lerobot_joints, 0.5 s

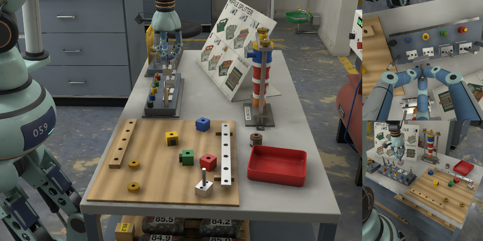R joints -43 24 105 -7 46 -20, 336 327 175, -1 0 -100, 38 92 -1, 5, tips 0 -11 146, 9 4 146, -8 5 146. Torso joints 270. Base. Camera 861 -841 634, -34 81 -48, 93 37 -3
{"j1.pos": -43.0, "j2.pos": 23.5, "j3.pos": 104.9, "j4.pos": -7.0, "j5.pos": 46.4, "j6.pos": -19.9, "grip.pos": 3, "thumb_x.pos": 0.0, "thumb_y.pos": -10.7, "thumb_z.pos": 145.6, "index_x.pos": 9.4, "index_y.pos": 4.5, "index_z.pos": 145.6, "middle_x.pos": -8.4, "middle_y.pos": 4.6, "middle_z.pos": 145.6, "t1.pos": 270.1, "forward.pos": 0.0, "left.pos": 0.0, "turn_left.pos": 0.0}

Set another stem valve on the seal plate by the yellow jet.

{"j1.pos": -44.5, "j2.pos": 29.8, "j3.pos": 104.2, "j4.pos": -7.8, "j5.pos": 41.1, "j6.pos": -14.0, "grip.pos": 0, "thumb_x.pos": 0.0, "thumb_y.pos": -1.8, "thumb_z.pos": 140.8, "index_x.pos": -2.4, "index_y.pos": -1.5, "index_z.pos": 138.6, "middle_x.pos": 2.8, "middle_y.pos": -2.0, "middle_z.pos": 138.6, "t1.pos": 270.1, "forward.pos": -0.1, "left.pos": -0.1, "turn_left.pos": 0.0}
